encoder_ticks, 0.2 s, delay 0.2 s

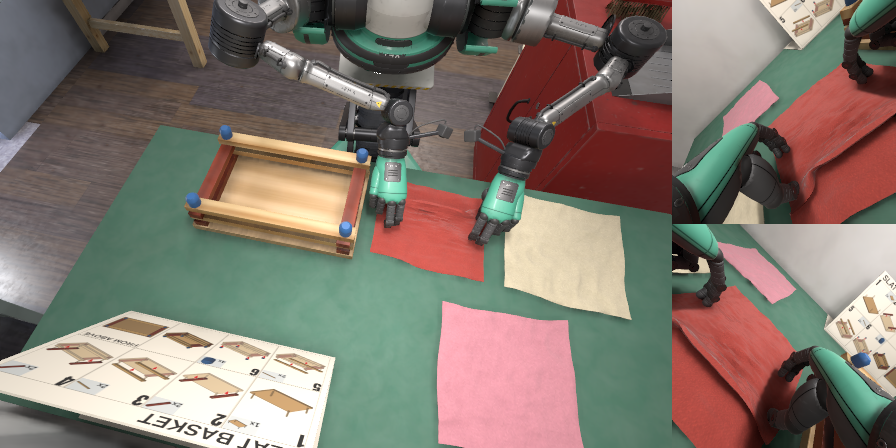R joints 125 21 -112 112 59 -70 98, 524 23 817, 4 -1 -100, 100 5 4, 47, tips 15 14 125, 24 76 125, 6 76 125, -10 40 66, -22 40 60. L joints 109 73 -99 122 60 -53 45, 546 221 817, 6 -1 -100, -96 26 -6, 42, tips 15 -19 124, 23 -76 126, 6 -76 125, -10 -40 66, -22 -39 59. Torso joints 132. Base. Camera 950 -67 1511, -48 -4 -88, -10 100 1
3471,2288,768,3327,2721,1246,3160,47,15,14,125,24,76,125,6,76,125,-10,40,66,-22,40,60,3289,2880,926,3441,2728,1444,2558,42,15,-19,124,23,-76,126,6,-76,125,-10,-40,66,-22,-39,59,132,0,0,2048

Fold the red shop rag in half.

3473,2288,769,3329,2718,1244,3161,42,16,19,125,24,76,125,6,76,125,-10,41,65,-21,40,60,3290,2883,927,3443,2730,1443,2557,52,15,-9,125,23,-76,126,6,-76,125,-10,-40,66,-21,-39,59,132,0,0,2048
